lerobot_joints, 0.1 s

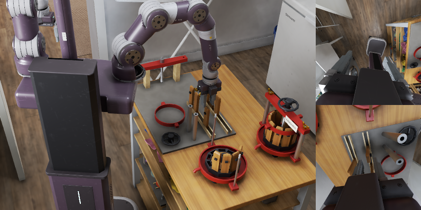R joints 64 40 40 87 0 13 90, 218 -517 166, 0 -1 -100, -43 90 -1, 32. L joints 7 8 15 125 0 32 -8, 346 225 386, 0 0 -100, 0 -100 0, 94. Torso joints 906. Base. Camera -1302 -405 1408, 77 6 -64, 8 -100 1
{"right_j1.pos": 64.4, "right_j2.pos": 39.9, "right_j3.pos": 40.0, "right_j4.pos": 86.6, "right_j5.pos": 0.0, "right_j6.pos": 13.0, "right_j7.pos": 90.2, "right_grip.pos": 34, "left_j1.pos": 7.5, "left_j2.pos": 7.8, "left_j3.pos": 14.9, "left_j4.pos": 125.2, "left_j5.pos": 0.0, "left_j6.pos": 32.2, "left_j7.pos": -7.5, "left_grip.pos": 100, "t1.pos": 906.3, "forward.pos": 0.0, "left.pos": 0.0, "turn_left.pos": 0.0}

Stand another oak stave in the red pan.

{"right_j1.pos": 64.4, "right_j2.pos": 40.0, "right_j3.pos": 39.9, "right_j4.pos": 86.6, "right_j5.pos": 0.5, "right_j6.pos": 13.0, "right_j7.pos": 89.8, "right_grip.pos": 34, "left_j1.pos": 7.5, "left_j2.pos": 7.8, "left_j3.pos": 14.9, "left_j4.pos": 125.1, "left_j5.pos": 0.0, "left_j6.pos": 32.2, "left_j7.pos": -7.6, "left_grip.pos": 100, "t1.pos": 906.2, "forward.pos": 0.0, "left.pos": 0.0, "turn_left.pos": 0.0}
